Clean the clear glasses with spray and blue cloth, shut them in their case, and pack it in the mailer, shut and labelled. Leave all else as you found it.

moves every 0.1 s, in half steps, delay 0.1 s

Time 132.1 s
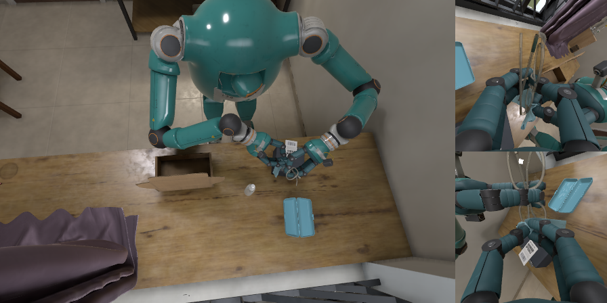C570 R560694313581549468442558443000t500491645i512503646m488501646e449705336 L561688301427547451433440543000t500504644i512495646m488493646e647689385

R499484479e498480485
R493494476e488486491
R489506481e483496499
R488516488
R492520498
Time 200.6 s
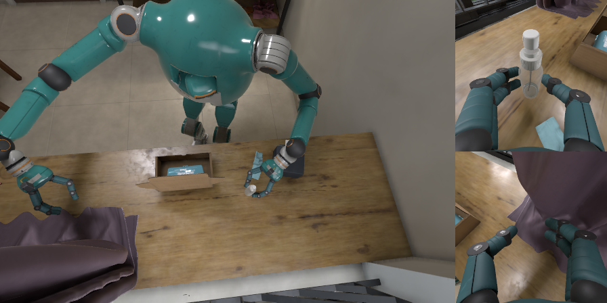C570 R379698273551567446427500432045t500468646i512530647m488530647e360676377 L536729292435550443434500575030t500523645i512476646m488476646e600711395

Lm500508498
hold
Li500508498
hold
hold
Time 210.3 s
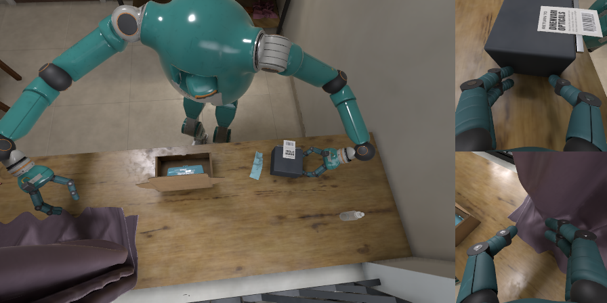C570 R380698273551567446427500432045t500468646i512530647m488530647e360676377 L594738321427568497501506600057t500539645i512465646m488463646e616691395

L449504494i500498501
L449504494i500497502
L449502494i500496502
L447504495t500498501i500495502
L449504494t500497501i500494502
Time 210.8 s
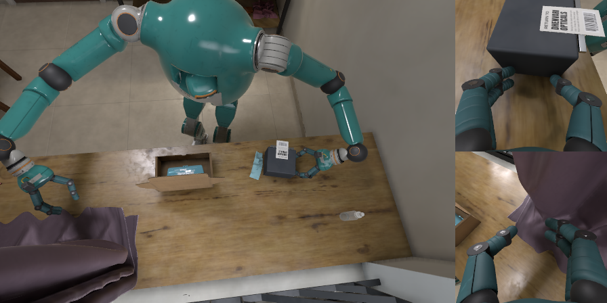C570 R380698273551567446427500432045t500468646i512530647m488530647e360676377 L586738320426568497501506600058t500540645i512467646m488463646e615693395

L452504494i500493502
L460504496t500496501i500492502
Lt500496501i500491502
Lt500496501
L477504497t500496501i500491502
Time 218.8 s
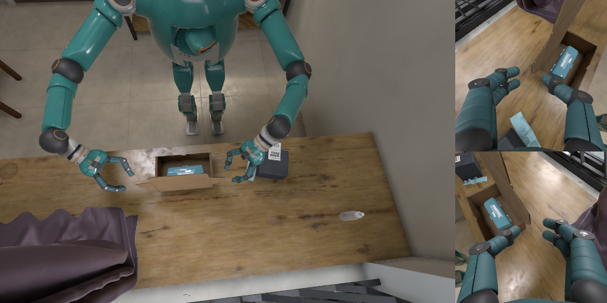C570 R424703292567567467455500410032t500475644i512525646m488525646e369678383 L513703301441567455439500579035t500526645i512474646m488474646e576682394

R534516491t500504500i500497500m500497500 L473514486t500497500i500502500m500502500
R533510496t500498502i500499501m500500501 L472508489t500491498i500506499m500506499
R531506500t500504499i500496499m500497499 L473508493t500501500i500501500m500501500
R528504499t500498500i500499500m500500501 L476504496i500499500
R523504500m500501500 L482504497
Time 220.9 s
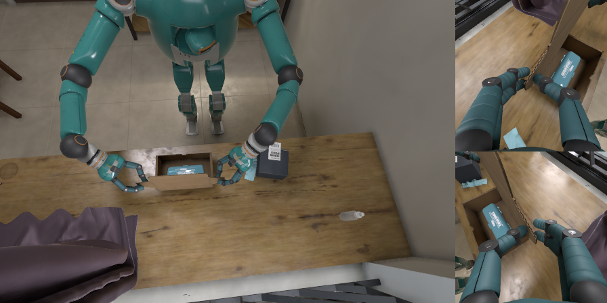C570 R435707291567567467456500410007t500486646i512511646m488511647e374680381 L504706298441567455439500580006t500512646i512491647m488485647e569682391

Rt500499500i500495500 Lt500493498i500503498m500506498
Ri500495500m500500499 Lt500488496i500506497m500510497
Rt500507498i500498499m500493498 Lt500484493i500508495m500513495
Rt500513495i500495497m500489497 Lt500486494
Rt500517492i500492495m500485494 Li500508496
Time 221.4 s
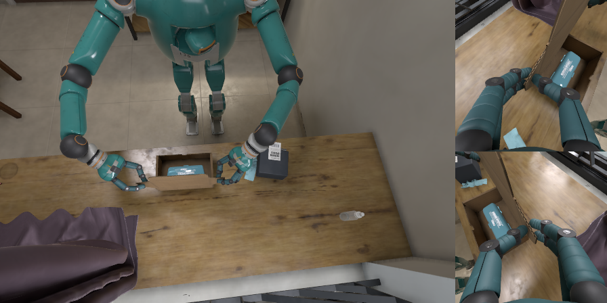C570 R435707291567567468456500410003t500487646i512505646m488510647e374680381 L504706298441567455439500580000t500508644i512495645m488487646e569683391

Rt500515493 Lm500511496
Rm500486494
hold
hold
hold
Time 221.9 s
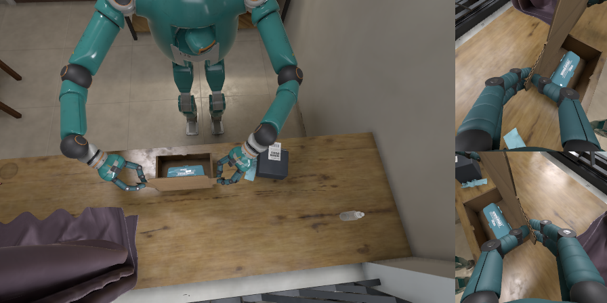C570 R435707291567567468456500410000t500489645i512503645m488508647e375680381 L504706298441567455440500580000t500508644i512495645m488488646e569682391

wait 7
R500500507500512500500 L500500507500488500500
R500500516500524500500 L498500515500478500500
R501500521500526500500 L494500520500474500500
R505500520502526499500 L493500519500474500500
R508500516502526499500 L489500516500474500500
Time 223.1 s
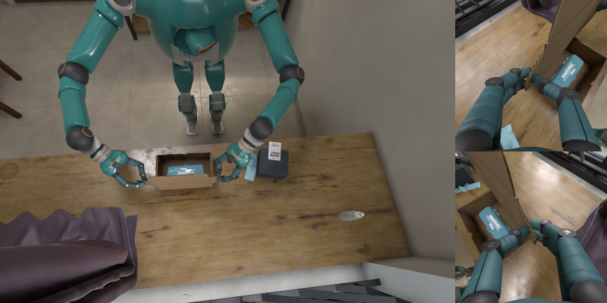C570 R435707294560567457442499418000t500490645i512503645m488509647e368682386 L503706301449567447428500569000t500508644i512495645m488487646e573685394

R510500517502526499500 L485500514500474500500
R513500518499530498500i500494497m500485493 L482500513498470501500
R519502519499534498500 L479500515498464501500
R520502518501536497500 L476500515498462501500
R521502515501536497500 L476502510497464502500
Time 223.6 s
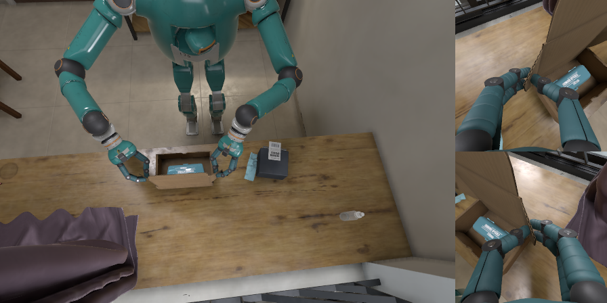C570 R437707299546567441421499438000t500491645i512505645m488508646e365685390 L501706304467567433411501545000t500506644i512493646m488487646e569690395

R523502511499536498500 L475500508497464502500i500511495
R523504511499536498500t500512495i500491496m500488495 L473502509498464501500e454512486
R524504509499536498500 L473502505498466501500
R523506507497534499500 L473504502498466501500
R525506506497532499500e542522484 L473504502496468500500
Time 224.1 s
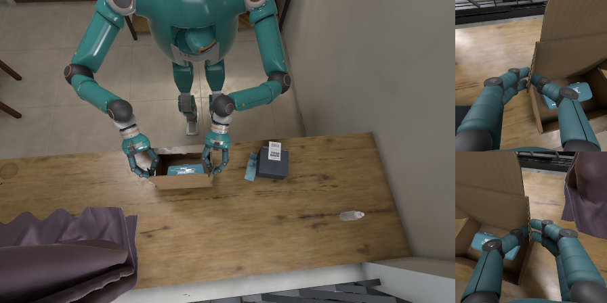C570 R441706301524565427405500469000t500491645i512506645m488505645e373692388 L496706306491564424401500512000t500506644i512492646m488490645e557694392

R524506504497532499500i500489495m500491496 L473504502496468500500i500513494m500507497
R524506502497532499500 L474504500497468499500
R523506500497530499500 L476504496497470499500
R519506500500518500500 L482504497499482498500
Li500515493m500505498
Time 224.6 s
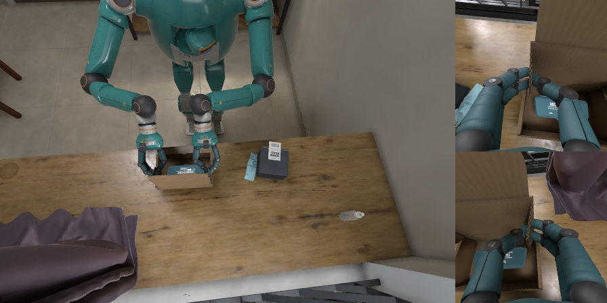C570 R446706302502561421400500498000t500490645i512507645m488504645e385696384 L491706306514561422402499482000t500506644i512491646m488491645e543695389

Rt500513494i500487495m500493497
hold
R507506503 L494504501
R505512511498498501500 L494508513497504499500
R503518524494496501500 L493516523495506499500m500504499
R501524528493494500500 L493520527493506497500e505536527
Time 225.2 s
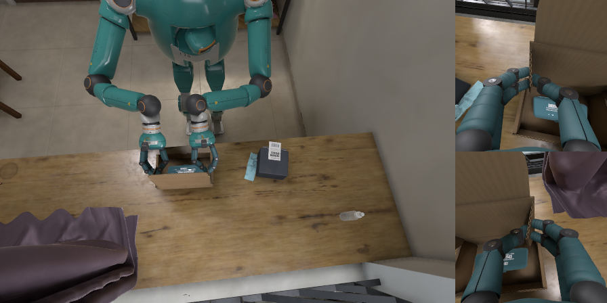C570 R446707304501559420400500499000t500491645i512507646m488504645e384698386 L491707308515559421402500482000t500507644i512491646m488491645e544697391

R500526526493494500500 L493524527492506498500i500514494e503540531
R500530526494494501500i500489495 L492528526492506498500e502542534
R500532523494496501500 L494530525493506497500e499542536
R499536522489496502500 L497532523489506497500e505540539
R495538519484494500500i500487495e483534548 L499536522484506496500e511542545
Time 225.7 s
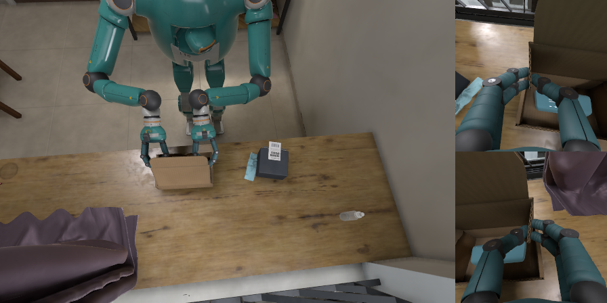C570 R445712311504551414400501496000t500491645i512507645m488505645e378704395 L491712315513551415401499485000t500507644i512491646m488491645e545708400

R493540516481494500500e488546561 L501538521481506495500t500489494i500515494e509546553
R492538514479494501500e497550565 L502536518481506495500e506546555
R495532510482496502500e502542557 L503528512484506496500e504536549
R494528506487498501500e505532546 L501524509486504497500e502526538
R493524504488498500500e507526542 L501522506486502497500e502520534
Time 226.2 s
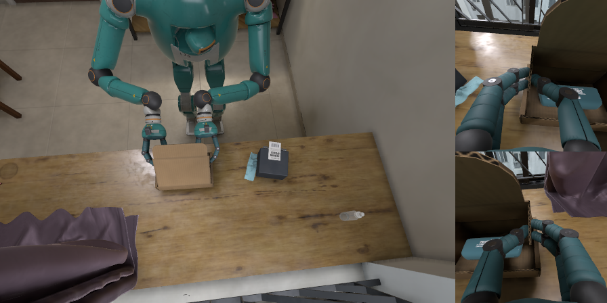C570 R443719315508534406400500491000t500491645i512506645m488506646e376715410 L492718319510534407401499489000t500506644i512492645m488490646e547719413

R493526504488498500500e507526542 L502524508488502496500e502520534
R494526501488498500500i500490496m500490495e511526540 L504524507489502497500e501520532
R492526502491500501500e511524538 L506522506489502497500e500518531
R493520500496502500500 L505518504e501512521
Lt500487493i500511495m500503499
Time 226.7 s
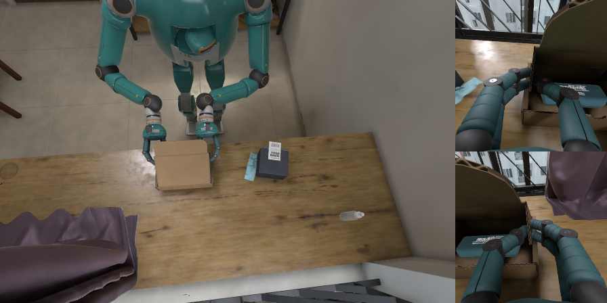C570 R442722317511522403401501489000t500490645i512504644m488506646e379721420 L492722321509522403400499491000t500508645i512494645m488492645e547723421

R493510497
hold
Rt500510495i500494498m500493497
Rt500504498i500498499m500498499
Rt500499500i500501500m500501500
Rt500498500i500502500m500502500
Rt500497500i500504500m500504500
R496506498501500502500t500497499i500505500m500505500
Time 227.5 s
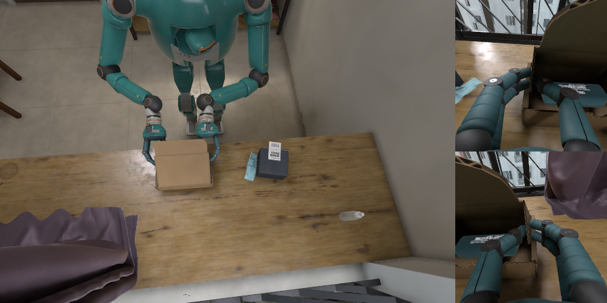C570 R442723317510522403401501490003t500486646i512506644m488507646e379721420 L492722321509522403400499491000t500508645i512494645m488492645e547723421

Rt500495499i500508501m500508500
Ri500508502m500507501
hold
Rt500500501i500504501
Rt500501500m500502500
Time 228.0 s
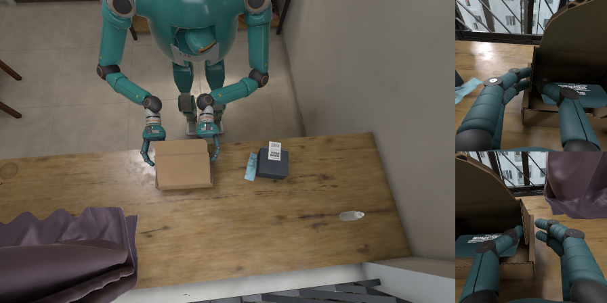C570 R441724317510522403401500490017t500482646i512516646m488516647e378720420 L492722321509522403400499491000t500508644i512494645m488492645e547723421

hold
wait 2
R499500503
R497494523e508514528
R491486543501500502500t500503500i500497500m500496500e499514545 Lt500486492
R467480550508494502500t500504500i500496500
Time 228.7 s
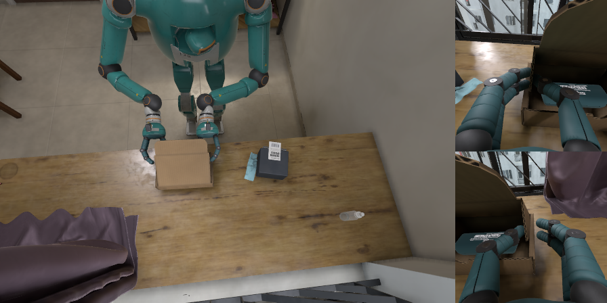C570 R440722321510523403401500489017t500482645i512516646m488516646e379722426 L492722321509522403400499491000t500508644i512494645m488492645e547723421

R443476542515488502500t500499500m500496500
R423476516522484505500t500503498i500496500m500495500 L505508497
R418476489526482508500t500509497i500496500e386390471 Li500507497m500506497
R437468466527482509500t500511496i500496500m500495500e407376444 Lt500483493
R459460455528482511500t500497497i500496500m500495500e435376427
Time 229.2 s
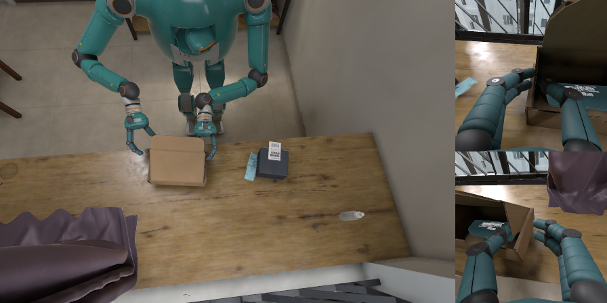C570 R427716324525543413404500473038t500455649i512510646m488510646e355701421 L489722322506522403400498493001t500516646i512500643m488497643e546723421

R475452447529482513500t500495497i500496500m500495500e460380419
R487448445529482513500i500496500m500496500e483390419
R511446444529480508500t500501499i500499500m500499500e507408419 Lt500484493i500508497m500502499
R526454447527480509500t500506500i500497499m500497499 Lt500486493i500510495m500505498
R555466459525480510500t500504500i500498500m500499500 Li500510496
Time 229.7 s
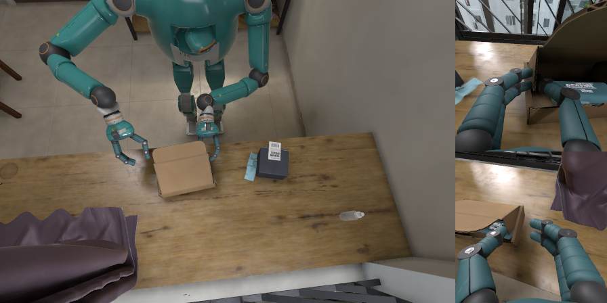C570 R427704310532566432410499456036t500453646i512506646m488505646e353676398 L492722321509522403400500491000t500511646i512496644m488496643e547723421

R584480472523482511500t500505500
R599490482521484511500t500504500
R600498488517488508500t500505499
R595510491514490508500t500505500
R583522494511490507500t500505500
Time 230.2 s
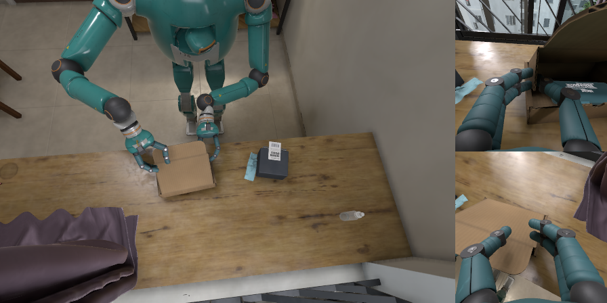C570 R452702305533580451417500444027t500460645i512504646m488504647e375674378 L492723321509522403400500490000t500511646i512497644m488496643e547723421

R558538495508494505500t500505500
R531552497504498502500t500505500e525516492
R516552500t500505500
R507540500t500505500
R504526502t500505500
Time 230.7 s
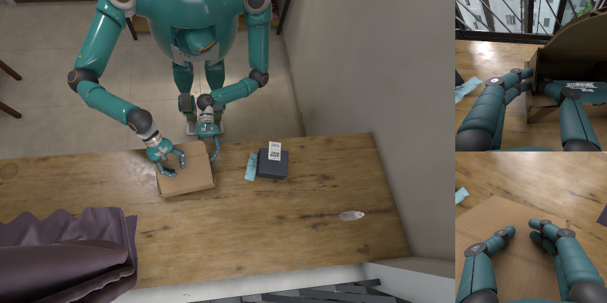C570 R462713304533582454419500441020t500467646i512504646m488504646e383678375 L492723321509523403400500490000t500511646i512497644m488496643e547723421

Rt500505500
Rt500505500 Lt500487494i500510495
Rt500505500
Rt500505500
Rt500505500
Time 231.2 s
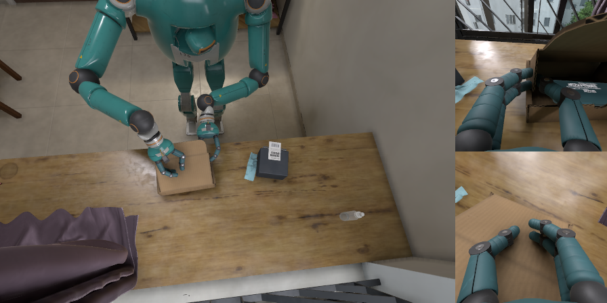C570 R462714305533582454419500441013t500474646i512504646m488503646e384678375 L493724321509523403400500490000t500511646i512497644m488496643e548723421

Rt500505500
Rt500505500
Rt500505500
Rt500505500
Rt500505500
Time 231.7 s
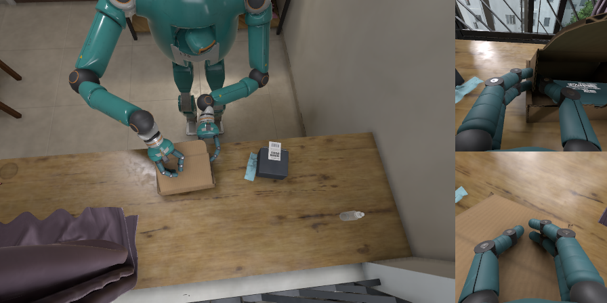C570 R462714305533582454419500441005t500481646i512504646m488503646e384678375 L493724321509523403400500490000t500511646i512497644m488496643e548723421

Rt500505500
Rt500505500 Lt500488495i500509496
Rt500505500 Lt500495498i500504498m500502499
Rt500505500 Lt500501500i500499500m500499500
Rt500505500 Lt500502500i500498500m500498500
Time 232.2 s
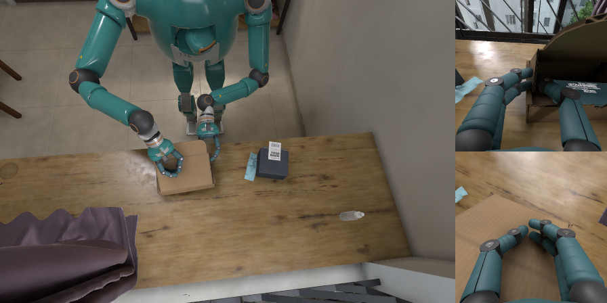C570 R462714305533582454419500441000t500488646i512504646m488503646e384678375 L493723321509523403400500490000t500512646i512496644m488495643e548723421

Rt500505500 Lt500503500i500497500m500497500
Lt500504500i500497500m500496500
Rt500506497i500495498m500497499 Lt500505499i500492501m500493501
Rt500511494i500491496m500492497 Li500492502m500493502
Rt500514493i500489495m500489496 Li500493502m500494503
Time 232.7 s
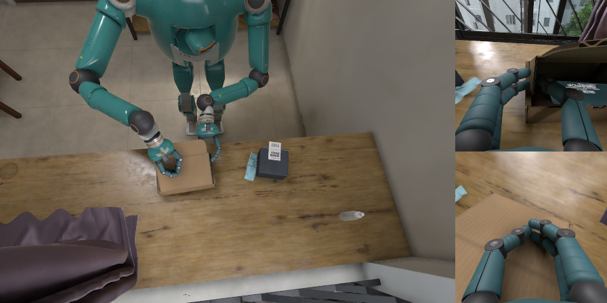C570 R462715305533583454419500441000t500494644i512502646m488503646e384679375 L492723321509523403400500490012t500517646i512489645m488488644e547723421

Rt500509496i500493497m500493497 Li500495501m500496502
Rt500501500i500499500m500498500 Li500497501
Rt500499500i500500501m500499500 Lm500498501
Rm500499500 Lt500499500
Rt500501499i500499499m500500499
Rt500502499i500499499m500499500
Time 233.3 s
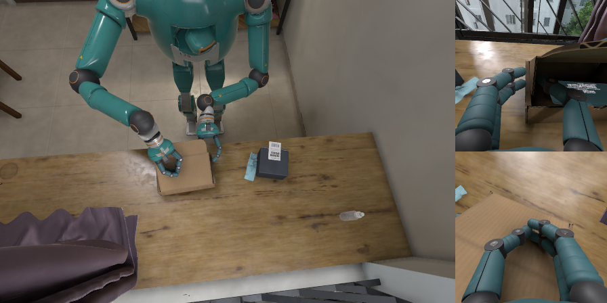C570 R462715305533583454419500441000t500493645i512502646m488502646e384679375 L493723321509523403400500490017t500518645i512484646m488484647e547723421

L499496517e497508518
Rm500499500 L497490537t500499500i500501500m500502500e489520540
L488484557503502501500t500496500i500505500m500505500e486524546
L475482574507502500500m500506500e485520540
R499506498498494497500 L460484576512504500500t500496500i500505500m500506500e476514529
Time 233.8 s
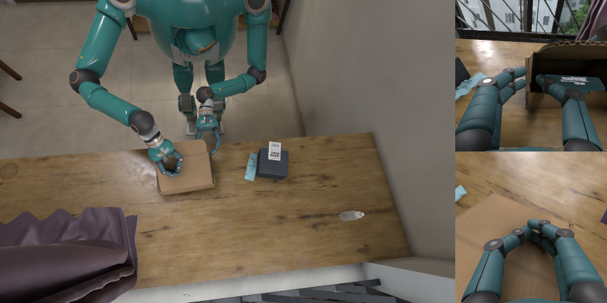C570 R462715305533583454419500441000t500493645i512502646m488502646e384679375 L490720333508525404400500492011t500515645i512487647m488487647e545728430

R500510493494486494500 L447492570519506500500t500496500i500505500m500506500e462510518
R499514494491488494500 L442496563522506501500t500496500i500505500m500506500e453508512
R497518502492494495500 L448496553520506502500t500496500i500505500m500506499e453504508
R496518509494498494500 L466498532513504502500t500496500i500505500
R496518512494500494500 L487500513t500496500i500504500m500502500
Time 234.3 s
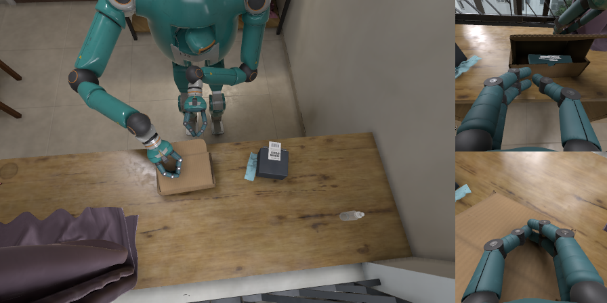C570 R462717305541578452424500435000t500493645i512502646m488502645e380682378 L477719349503540408400500497000t500509645i512493647m488495646e534729433

R496520512494500494500 Lt500499500i500501500
R496520509495500496500 Lt500496498i500503498m500504498
R496520509495500496500 Lt500491496i500508497m500508497
R497518507494502494500 Lt500486493i500511495m500512495
R497520507495502496500 Lt500491496i500507497m500507497
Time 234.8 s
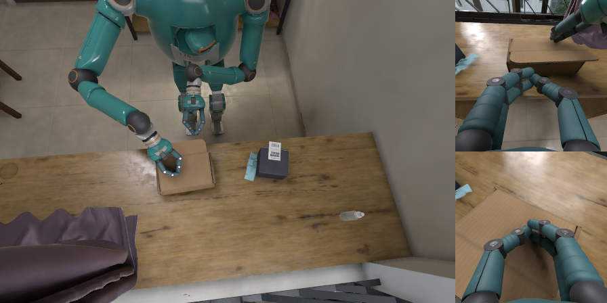C570 R462722307544573448424500435000t500493645i512502646m488502646e377686383 L476719349503541409400500497000t500505644i512498646m488498646e534730433

R497520507495500496500 L499500498t500498499i500501499m500502499
R498520504 L491488494509506499500t500500501i500500501m500500499
R499518503 L481474488521514499500t500499500i500501500m500501500
R499514503 L474464481528518499500t500499500i500501500
L471464476529518498500
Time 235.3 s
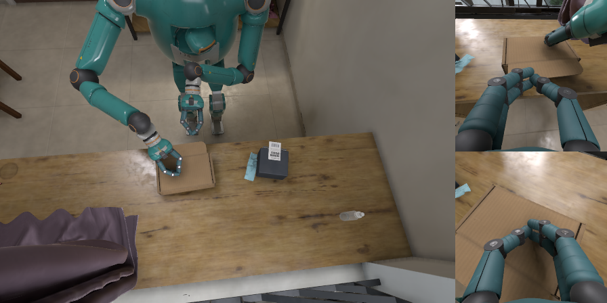C570 R462724307546570446424500435000t500493645i512502646m488502645e376689385 L473714347495552415400500506000t500506645i512497646m488497646e529727427

L466474460522516498500m500501499e463466439
L461490437513510499500e469464442
L470516439507504500500e480478463
L480540460e496496493
L492550479t500498499i500502499
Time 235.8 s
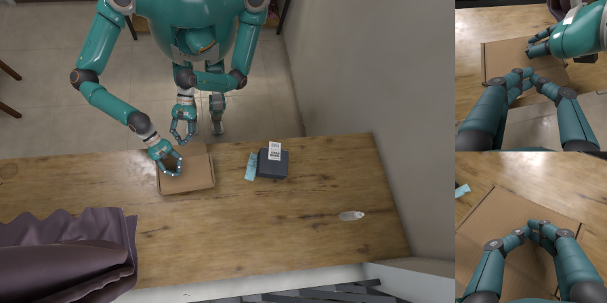C570 R462724307546570446424500435000t500493645i512502646m488502645e376689385 L464715334489562423401500514000t500506645i512497646m488497646e522720415

L498548492
L500544500m500502499
L499538503
L501536502500502500500
L502540499m500502500e514508508
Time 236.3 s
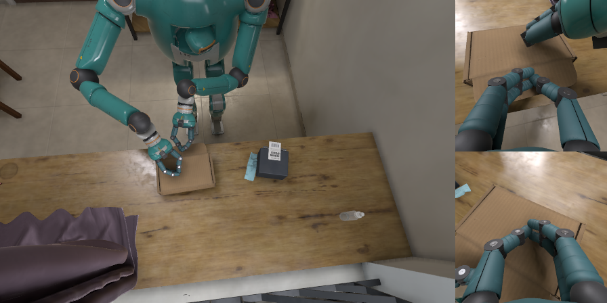C570 R462724308546570445424500435000t500493645i512502646m488502645e376689385 L464725333488561422401500514000t500506645i512497646m488497645e524723420

L504540491502500499500
L505534485
L504542491
R498514501 L502558499
L506558494t500494498i500503499m500501501
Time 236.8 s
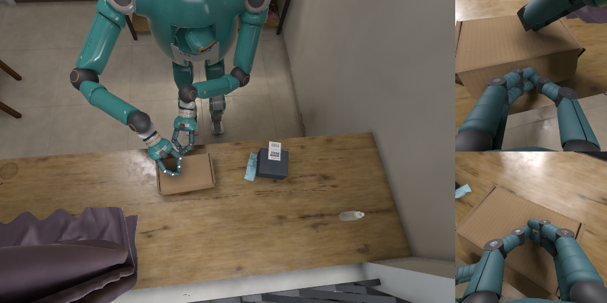C570 R462724308546570445424499435000t500493645i512502646m488503646e376689385 L463732333487560421401499515000t500506644i512499645m488500644e526724422

L510546482t500489495i500506497m500505498
L511528491t500486494i500508497m500508497e507500496
L501492521e501502506
R500500500 L496462543497496499500t500488494e494506518
R502476492507502503500 L491438550490496499500t500490495i500507497m500507497e488506519
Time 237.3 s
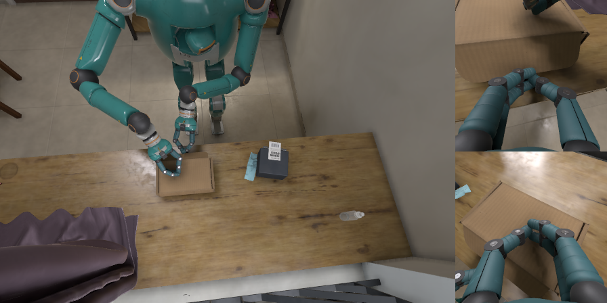C570 R462724307546571446424500435000t500493645i512502646m488503646e376689384 L463733337489560421401500514000t500504644i512499645m488499645e526726425

R511458468508502505500 L490428546487494501500t500492496i500506497m500506497e485504514
R521458445506502506500 L491430536487494501500e484500508
R529480436506502506500 L498442515489496502500e486496497
R531502432508502505500 L502452492491496501500e492492486
R530516435508502505500 L503470486493498500500
